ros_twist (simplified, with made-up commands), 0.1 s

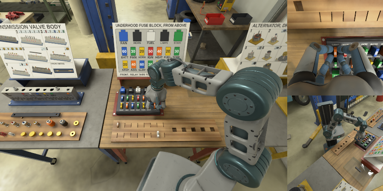R 357 320 73, 1 -1 -100, 28 96 0, 23, tips 0 -21 156, 21 0 156, 0 21 156, -20 0 156. Base. Head 29 54. Camera 4 199 675, 51 28 -81, 48 -88 0

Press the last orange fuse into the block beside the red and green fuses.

twist: {linear: {x: 0.008, y: -0.012, z: 0.137}, angular: {x: 0.00, y: 0.00, z: 0.00}}
gripper: {position: 0.037}
thumb: {thumb_x: 0.000, thumb_y: 0.000, thumb_z: 0.000}
index: {index_x: -0.008, index_y: 0.000, index_z: 0.010}
middle: {middle_x: 0.000, middle_y: 0.013, middle_z: 0.010}
ring: {ring_x: 0.007, ring_y: 0.000, ring_z: 0.010}
cmd_vel: {linear: {x: 0.000, y: 0.000}, angular: {z: 0.00}}
head: {pan: 0.00, tilt: 0.00}
